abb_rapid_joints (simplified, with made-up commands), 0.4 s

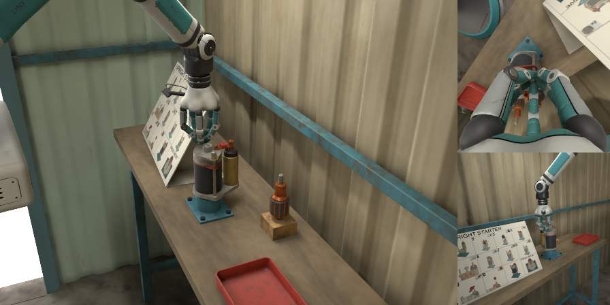R joints -24 51 83 0 46 36, 628 251 203, 0 -1 -100, 98 -20 0, 8, tips 0 -13 146, 11 -3 147, 7 9 146, -7 9 147, -12 -3 147. Torso joints 898. Camera 132 -825 757, 42 78 -45, 88 -47 0
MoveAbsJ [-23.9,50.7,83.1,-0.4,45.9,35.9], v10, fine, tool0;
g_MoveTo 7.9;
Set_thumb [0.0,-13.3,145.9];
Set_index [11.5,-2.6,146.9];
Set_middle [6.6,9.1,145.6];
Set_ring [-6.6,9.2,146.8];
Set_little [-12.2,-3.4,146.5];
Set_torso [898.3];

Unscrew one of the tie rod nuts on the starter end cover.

MoveAbsJ [-23.8,50.6,83.1,-0.2,46.4,-13.1], v10, fine, tool0;
g_MoveTo 0.0;
Set_thumb [0.0,-0.8,138.2];
Set_index [-9.5,0.5,133.9];
Set_middle [-3.5,-5.6,133.9];
Set_ring [6.0,-8.0,133.0];
Set_little [7.8,1.6,134.4];
